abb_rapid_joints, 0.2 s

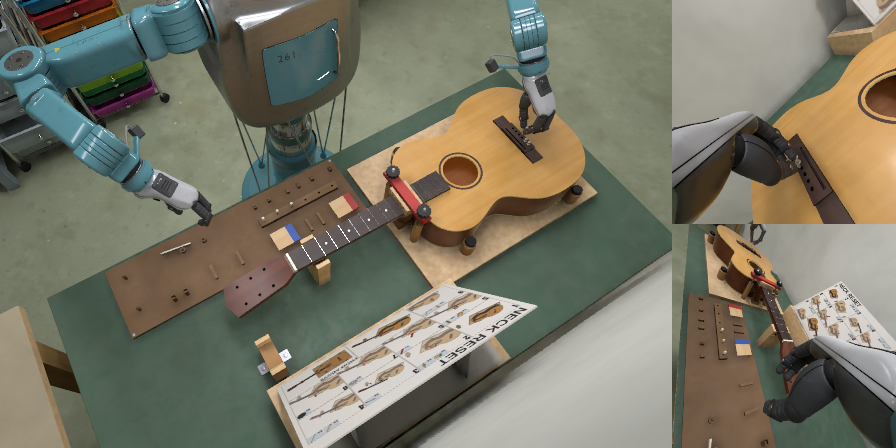R joints 118 104 -105 122 103 -63 -24, 366 -401 204, 0 0 -100, 77 64 0, 41, tips 15 19 125, 24 74 126, 6 74 125. L joints 73 72 -68 105 60 -60 38, 538 385 159, 2 2 -100, -100 0 -2, 0, tips 15 -40 124, 24 -55 125, 7 -55 125. Torso joints 317. Base. Camera 919 -389 1089, -38 24 -89, 52 85 0
T_ROB_R: MoveAbsJ [117.7,103.5,-104.7,121.7,102.9,-62.8,-23.9], vmax, fine, tool0;
T_ROB_R: g_MoveTo 40.5;
T_ROB_R: Set_thumb [14.9,18.9,124.6];
T_ROB_R: Set_index [24.3,74.4,125.7];
T_ROB_R: Set_middle [6.3,74.3,125.5];
T_ROB_L: MoveAbsJ [73.3,71.6,-68.0,104.8,59.8,-60.1,37.6], vmax, fine, tool0;
T_ROB_L: g_MoveTo 0.1;
T_ROB_L: Set_thumb [15.5,-39.6,123.6];
T_ROB_L: Set_index [23.7,-54.9,124.7];
T_ROB_L: Set_middle [6.6,-54.7,125.2];
Set_torso [316.6];
Set_base [0.0,0.0,0.0];

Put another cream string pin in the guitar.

T_ROB_R: Set_thumb [14.7,18.9,124.6];
T_ROB_R: Set_middle [6.3,74.4,125.0];
T_ROB_L: MoveAbsJ [73.1,71.4,-68.2,105.3,58.0,-60.2,38.3], vmax, fine, tool0;
T_ROB_L: Set_thumb [15.5,-40.8,123.7];
T_ROB_L: Set_index [22.8,-53.2,124.4];
T_ROB_L: Set_middle [5.8,-53.1,124.8];
